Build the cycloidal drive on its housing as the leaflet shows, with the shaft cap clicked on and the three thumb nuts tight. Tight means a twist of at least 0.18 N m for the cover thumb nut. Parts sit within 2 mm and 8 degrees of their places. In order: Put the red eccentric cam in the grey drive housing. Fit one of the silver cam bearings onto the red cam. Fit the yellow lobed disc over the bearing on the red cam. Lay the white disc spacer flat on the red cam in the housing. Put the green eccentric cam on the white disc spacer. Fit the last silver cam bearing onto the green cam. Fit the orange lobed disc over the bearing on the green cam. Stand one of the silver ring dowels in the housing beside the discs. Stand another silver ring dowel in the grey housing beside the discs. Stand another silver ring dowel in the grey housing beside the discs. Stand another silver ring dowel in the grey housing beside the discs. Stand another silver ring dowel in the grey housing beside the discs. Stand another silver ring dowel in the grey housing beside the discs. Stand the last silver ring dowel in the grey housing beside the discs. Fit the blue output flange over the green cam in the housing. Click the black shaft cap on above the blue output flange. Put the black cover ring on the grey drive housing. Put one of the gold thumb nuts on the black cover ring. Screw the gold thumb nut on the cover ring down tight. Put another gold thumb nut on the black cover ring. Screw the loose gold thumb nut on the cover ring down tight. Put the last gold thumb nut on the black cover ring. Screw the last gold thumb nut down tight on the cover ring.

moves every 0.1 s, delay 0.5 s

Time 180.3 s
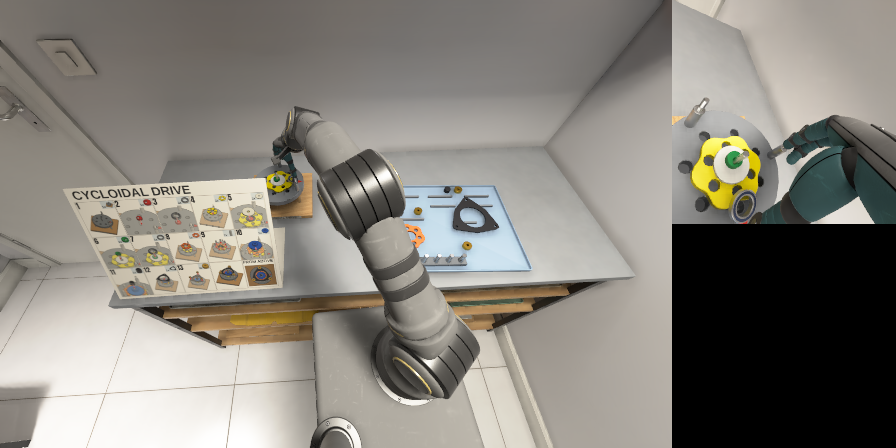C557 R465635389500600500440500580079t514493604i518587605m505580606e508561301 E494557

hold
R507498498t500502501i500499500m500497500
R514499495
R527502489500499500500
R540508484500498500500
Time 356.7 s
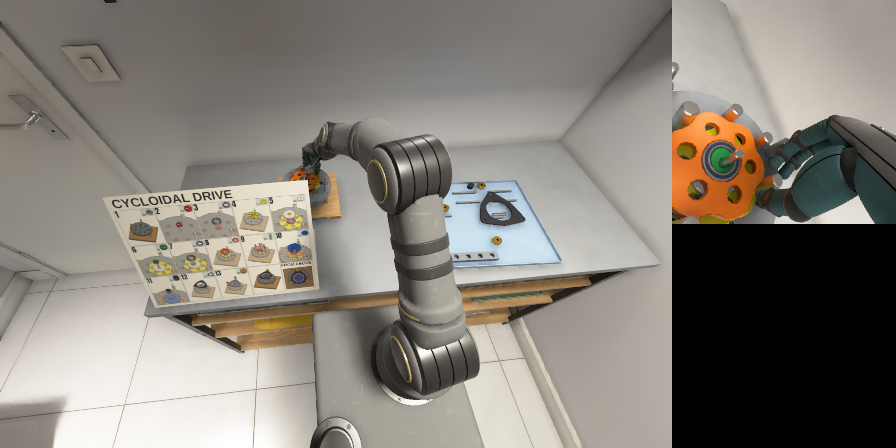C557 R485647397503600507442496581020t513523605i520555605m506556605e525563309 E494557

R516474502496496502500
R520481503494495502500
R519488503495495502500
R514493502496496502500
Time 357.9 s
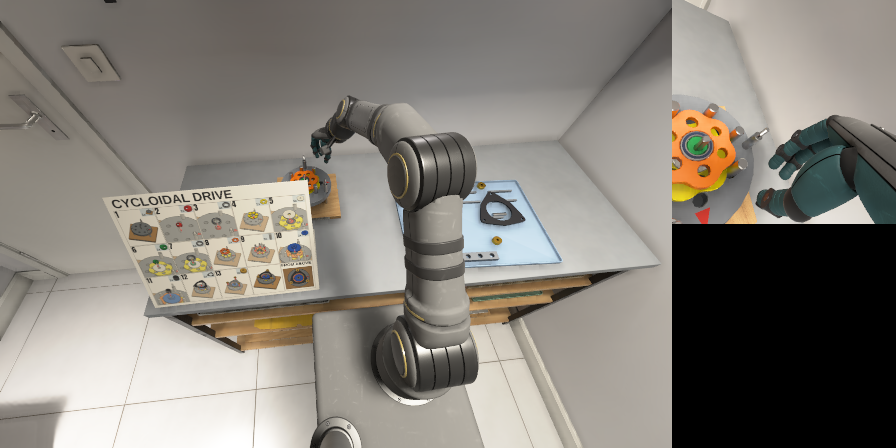C557 R492636398500600500437500577020t513523605i520555605m505556605e531562308 E494557

R501499500t500472498i496526498m500487467
Rt501479497i495518496m501494474
hold
Rm500499494
Rm500500496
Rt500499500
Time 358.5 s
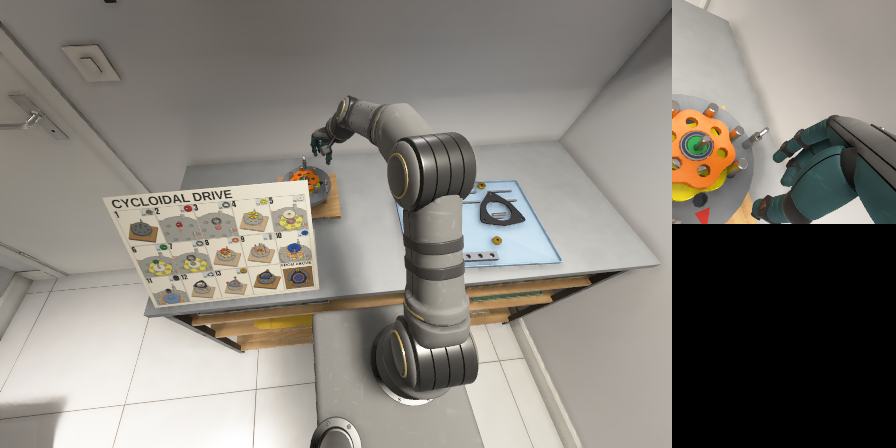C557 R492636398500600500437500577033t512511606i518571607m504542592e531562308 E494557

hold
Rm500500499
R502499500t500508501i500496500
R506496499500501500500t500512497i500491494
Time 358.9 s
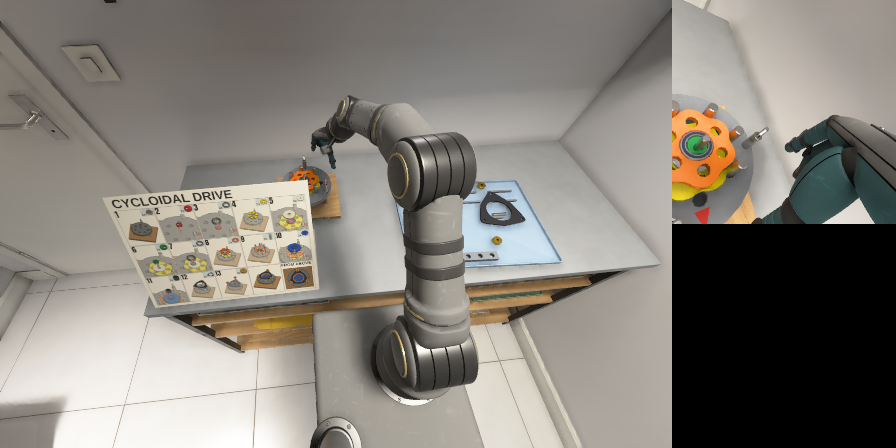C557 R492636397500600500437500577058t513491603i513586605m505536566e531562308 E494557

R514495498500502500500t500515492i500489491
R528498495500504500500t500513487i500492488
R543504492500505500500t500510489i500492489
R558510489500507500500t500511494i500490494
R566512488499508500500t501510497i501490497
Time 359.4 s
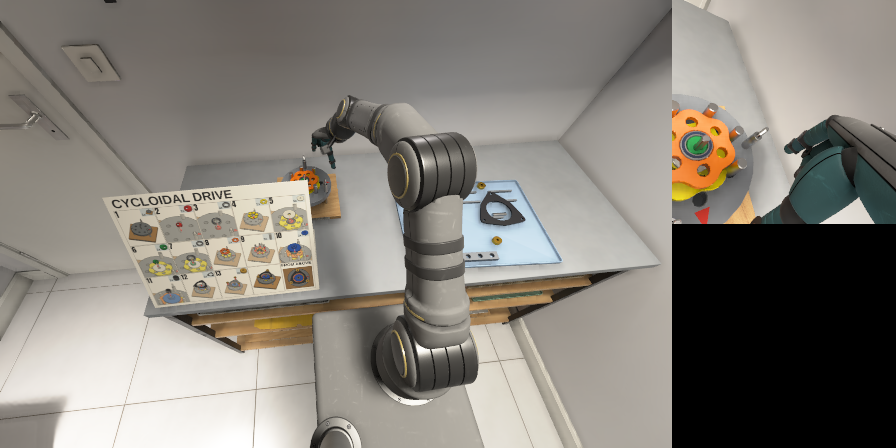C557 R493636397500600500437500577054t513493604i513582606m505536563e531562308 E494557

R570514487499509500500t501511499i501491499
R570514487499509500500
R571514487500509499500i501495500e521495490
R571514487500509499500t499496500i500498499m500500499
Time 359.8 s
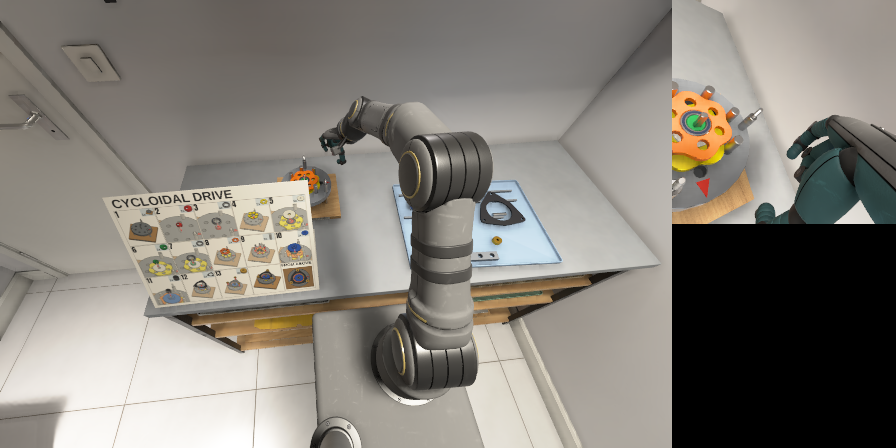C557 R502636396499600500440499580030t513510592i513569593m505536563e534559306 E494557

R571514487500509499500i500499500m500501500
R571514487500509500500t500501500i500499500
R570514486500509500500t501503500
R570513487500509500500t501504500
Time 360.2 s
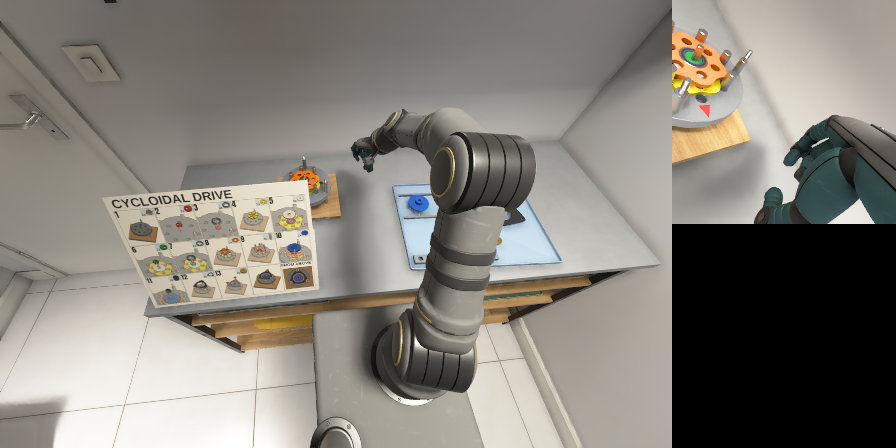C557 R524640392499600500448500586014t514521591i514559591m505536563e542557302 E494557

R570513487499509500500t501504498i501495498m500500499
R570514487499509500500t500499500i500499500m500499500
R570514487500509500500t500501499i500498499
R571514487500509499500t500499501i499502501
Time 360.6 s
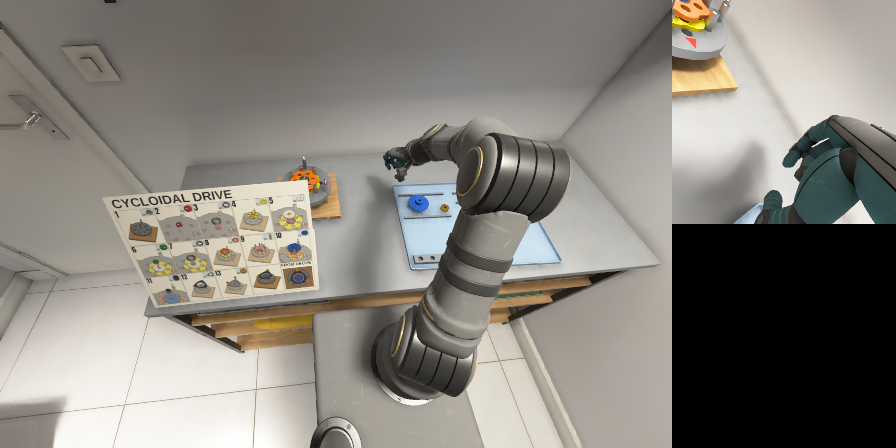C557 R546645387500600500457500590015t513520591i514557591m505537562e549556300 E494557

R571514487500510499500
R571514487500509499500
R570514487500509500500
R570514487500509500500
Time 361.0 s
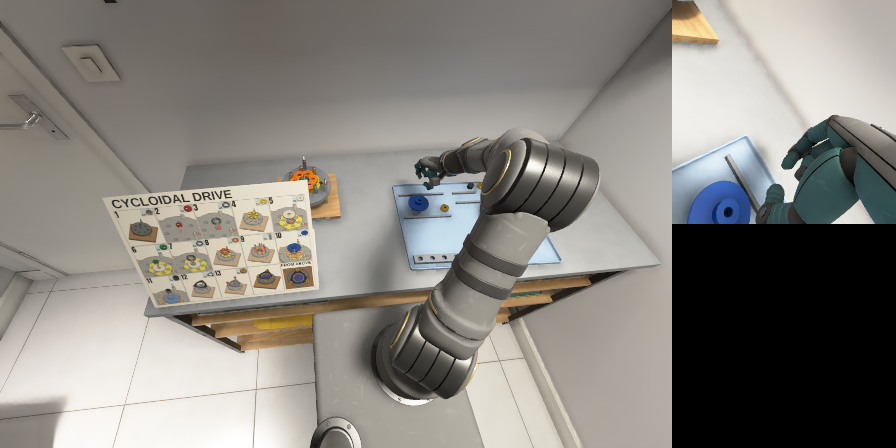C557 R569649383500600500466500594011t514522590i515554591m505537562e557558299 E494557

R570514487500509500500
R569514487500509499500
R565513487500509499500
R559511489500508499500
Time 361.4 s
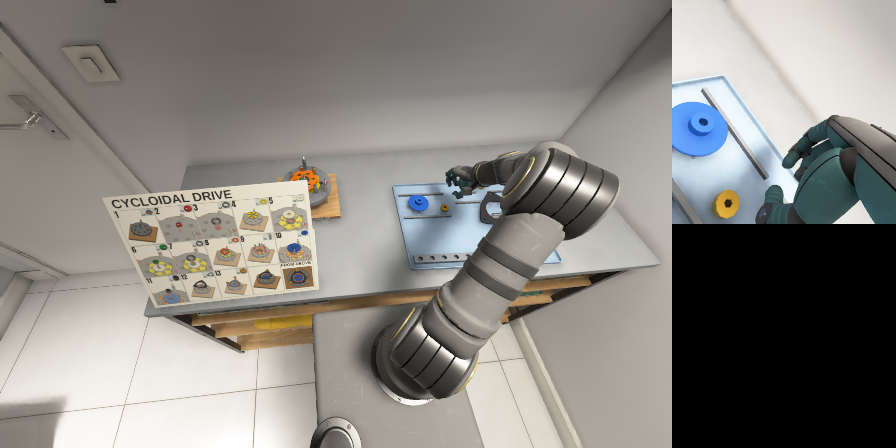C557 R592654379500600500476500597012t514522591i514556591m505536562e566562299 E494557

R550510490500507500500
R541508492500505500500
R530506494500504499500
R520503497
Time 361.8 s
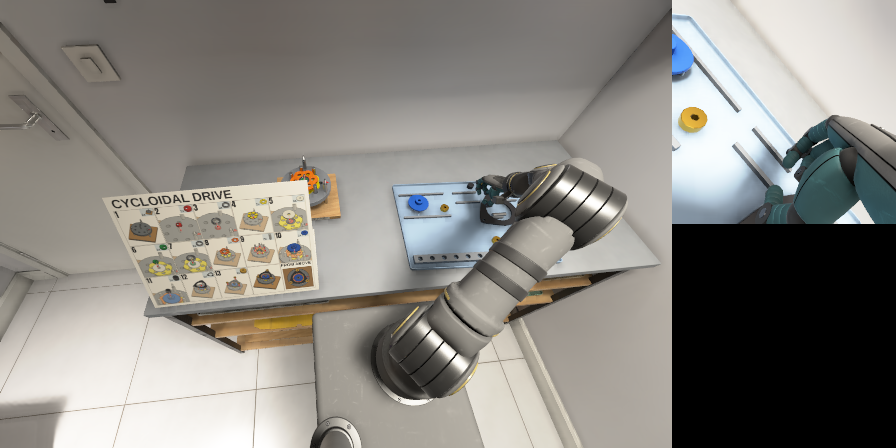C557 R614659374500600500486500599012t514522591i514556591m505536562e575569300 E494557

R510502499
R504501500500501500500
R501500500
hold
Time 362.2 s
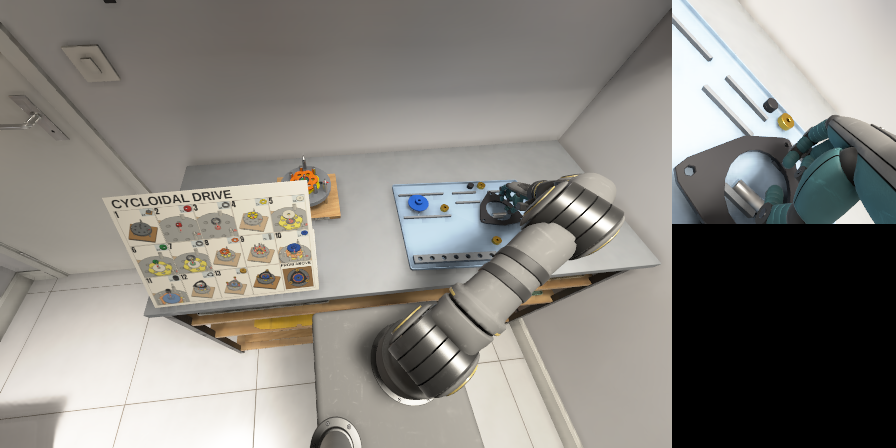C557 R630662371499600499493501600012t514522591i514556591m505536562e582578300 E494557

hold
hold
hold
hold
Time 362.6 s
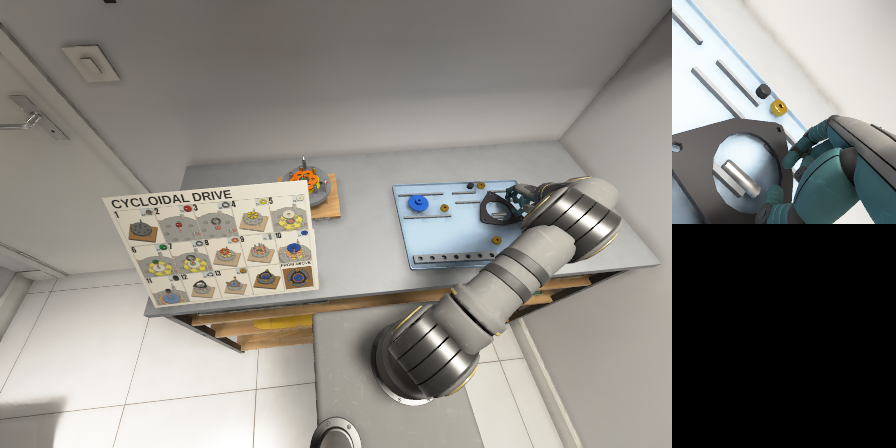C557 R634663370500600499495501600012t514522591i514556591m505536562e584581301 E494557

R499500501
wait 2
R499499500
R499499500
hold
Ri500501501
Rt500497504i499505506
Rt500487512i498516513
Rt500476513i499526511
Rt501473508i500523506
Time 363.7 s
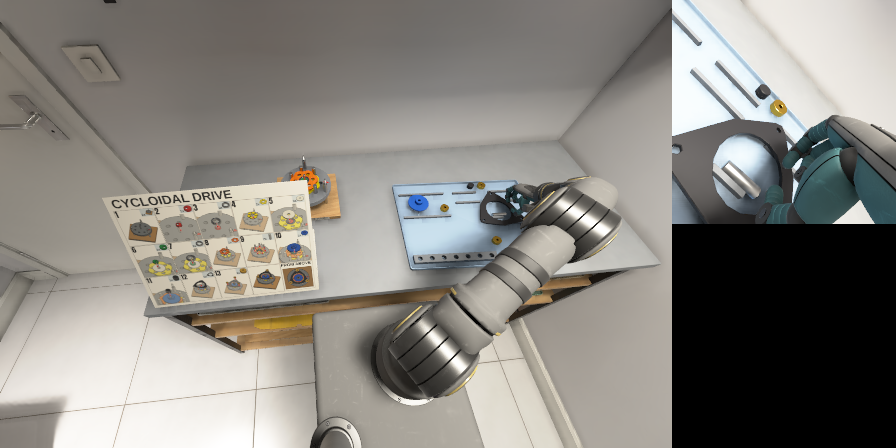C557 R634663370500600499495501600012t514522591i514556591m505536562e584580301 E494557

Rt499479502i501517500
Rt498489499
Rt498495499i500503499
hold
Rt500508501i500497501
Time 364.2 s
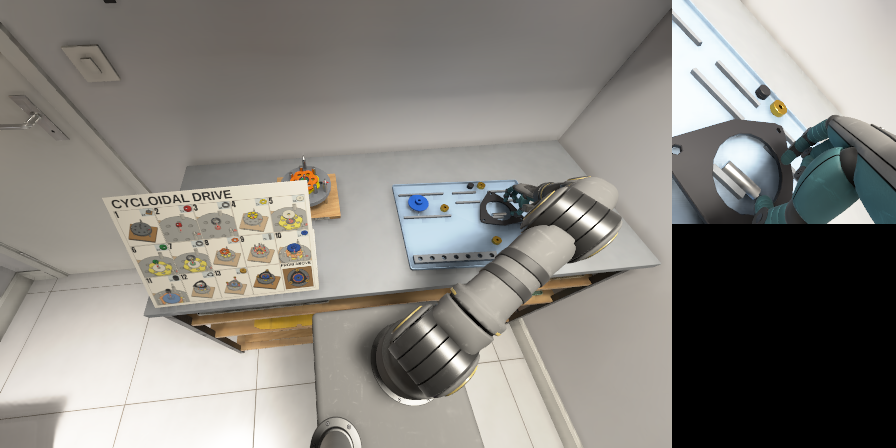C557 R634663370500600500495500600031t514511602i512572604m505536562e584580301 E494557

Rt500514501i500492501
Rt500515501i500486501
Rt500512500i500486501
Rt500512500i500487500
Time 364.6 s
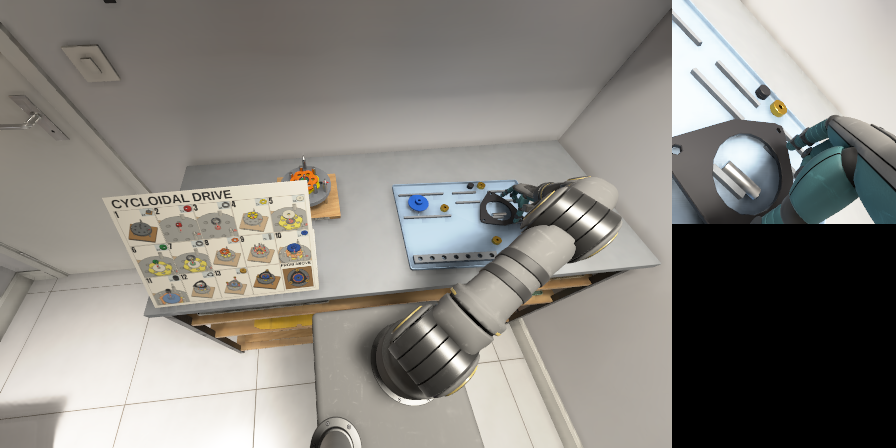C557 R634663370500600500495500600060t513490603i513589604m505536562e584580301 E494557

Rt500514500i500487500
Rt500514500i500488500
Rt500510500i500488500
Rt499500500i500497500
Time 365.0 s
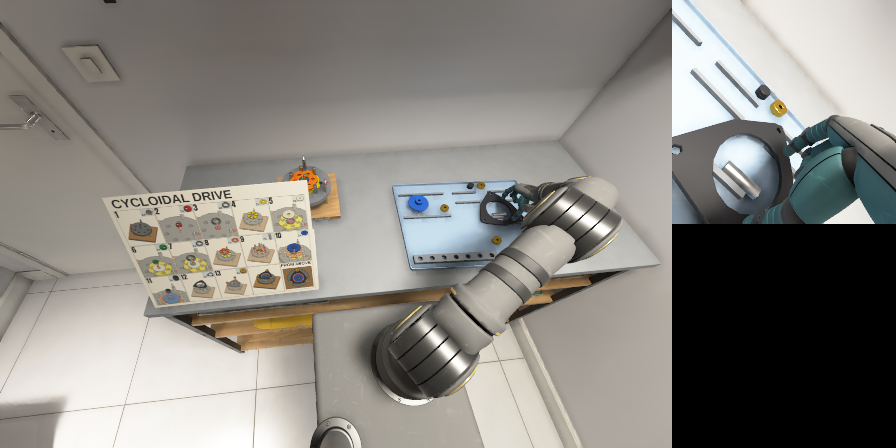C557 R634663370500600500495501600041t513503605i513578605m505536562e584580301 E494557

Rt500506498i500491498m500500499
Rt500501500i500497500m500501500
Rt500504500i500496500
Rt500502500i500498500
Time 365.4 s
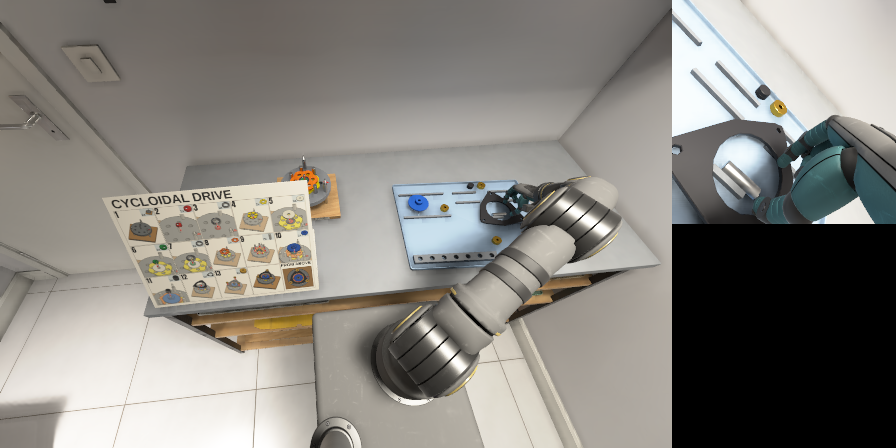C557 R634663370500600500495501600019t513518605i513562605m505536562e584580301 E494557

Rt501514496i502487496m500500498
Rt500501500i499500500m500500501
Rt500506499i500494499m500500499
Rt499494502i498507502m500500501
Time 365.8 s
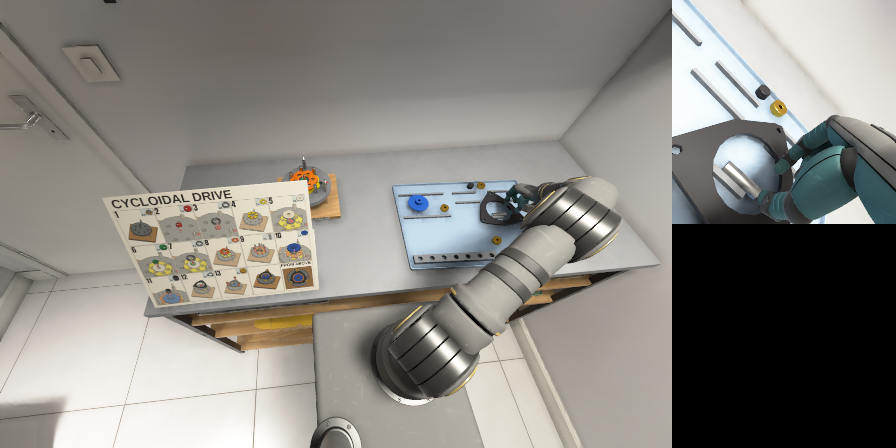C557 R634663370500600500495500600011t513522604i513555605m505536562e584580301 E494557

hold
hold
Ri500502500
hold
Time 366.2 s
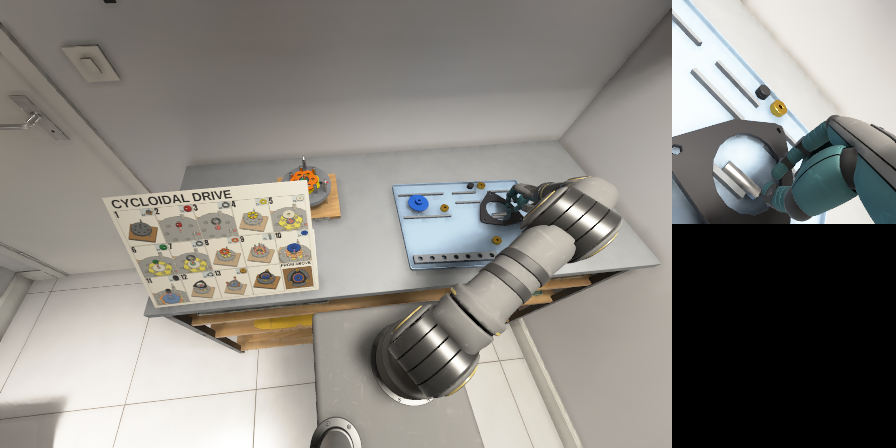C557 R634663370500600500495501600002t513529603i514550604m505537562e584580301 E494557

hold
R500501500
R499503500501499500500
R499506500501498500500
R498509500
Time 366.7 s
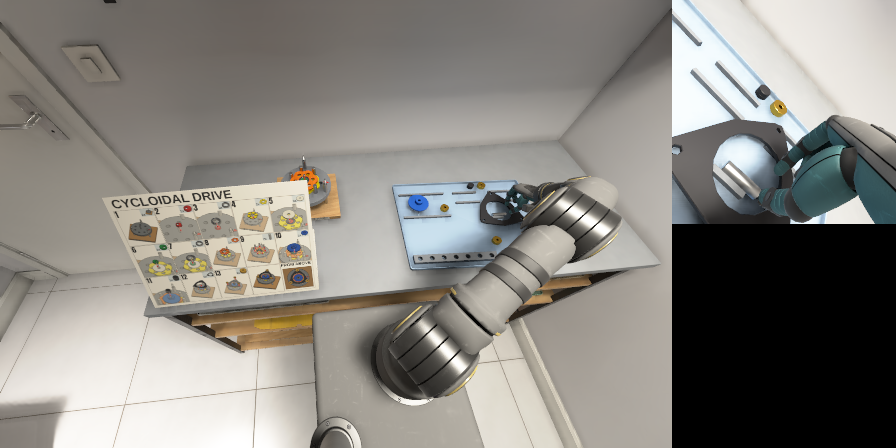C557 R634663370500600500495500600009t512524604i513554605m505537562e584580301 E494557

R499511500500498500500
R499512500
R500512500
R500510500
R500508500e499504504
R499506500
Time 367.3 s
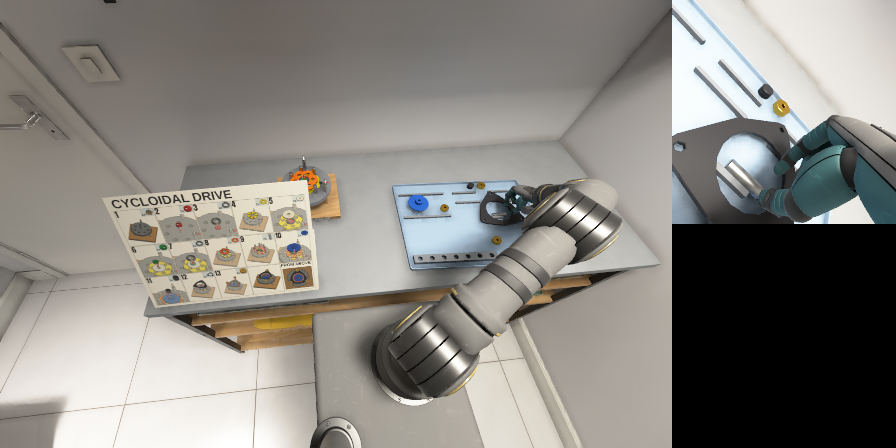C557 R634664370500600500494500600009t512524605i513554605m505537562e585581300 E494557

R499504501
hold
R500501501
Rt501500500
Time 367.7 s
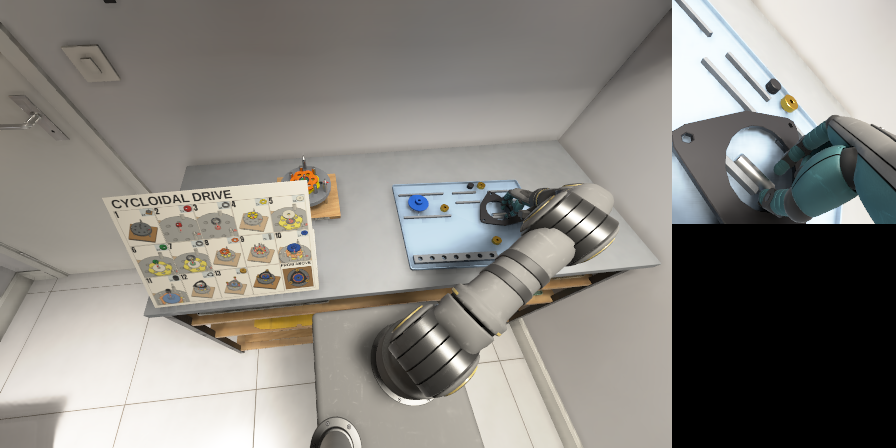C557 R634668370500600500493500600009t512524605i513554605m505537562e586583301 E494557

hold
hold
R499501501498500500500t500504500i500498500
R499501501497500499500t500505500i500497500
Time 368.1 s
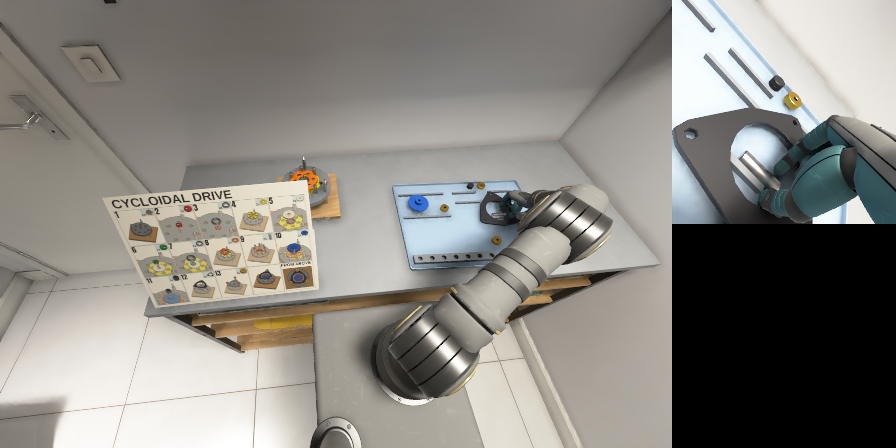C557 R634670370500600500493500600009t512524605i513554605m505537562e585584302 E494557

Rt500505500
R500501501498500500500t500505500i500497501
Rt500505500i500497501
Rt501505500i501495500
R500502499t501503499i501497499
Rt501506497i501493497m500500498
Rt501507497i501492497m500500497
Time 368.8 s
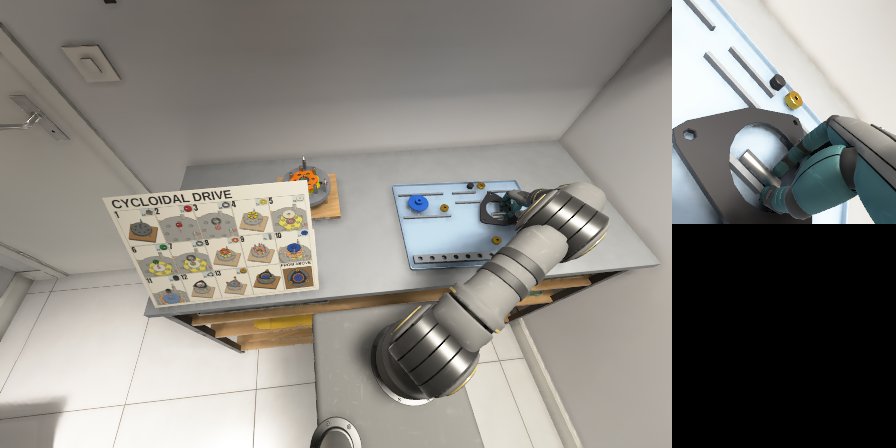C557 R633670371501600498493502600005t512527605i513552605m505537562e585584303 E494557

R499500499t501508498
R499498500m500500497
R500496500
R500493500t501507498i501492498m500500497
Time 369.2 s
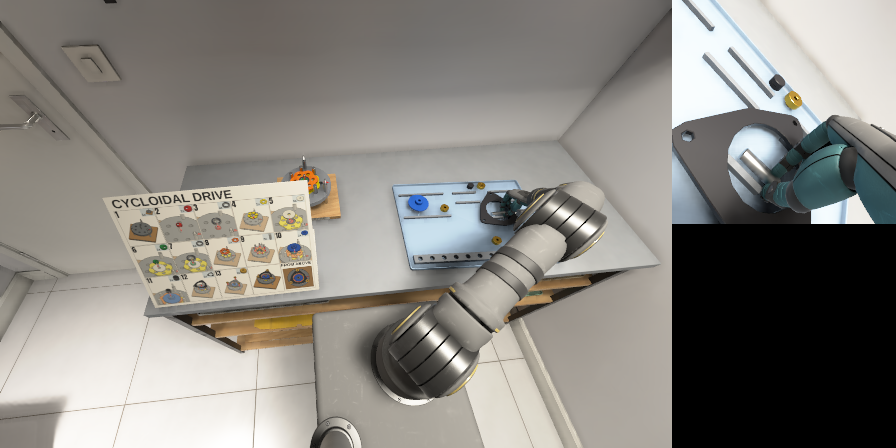C557 R634669371500600497493503600002t512530605i513551606m505537562e585585303 E494557

R500491500
R499490500
R499490500m500500498
R499490500
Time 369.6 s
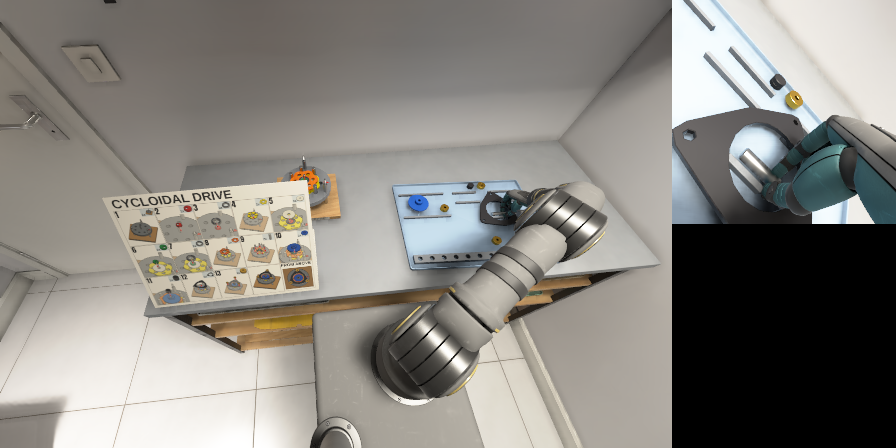C557 R634669370500600497493503600001t512530605i513550605m505537559e585585303 E494557

R500491501
R500493501
hold
hold
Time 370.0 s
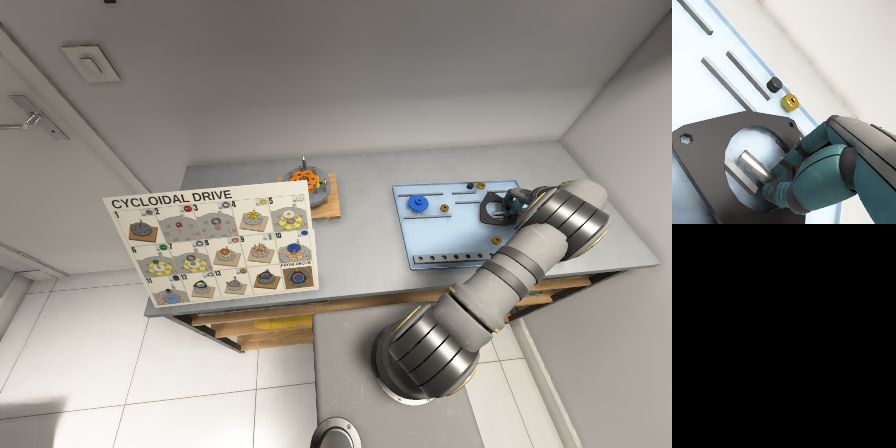C557 R634667370500600497493503600001t512530605i513550606m505537557e584583303 E494557

hold
hold
R497498498
R494496496500501500500
